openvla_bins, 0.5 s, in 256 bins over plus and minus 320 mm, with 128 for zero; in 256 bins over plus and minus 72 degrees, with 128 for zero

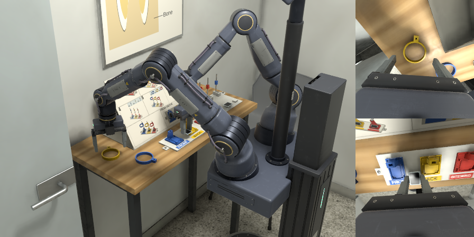R 36 45 1857, 0 87 50, 65 -38 66, 30. L -265 108 1741, 0 87 50, 95 -15 26, 100. Base. Camera 1868, 0 -87 -50

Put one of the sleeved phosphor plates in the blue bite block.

112 137 120 129 127 127 3 128 128 128 128 128 128 232 128 128 128
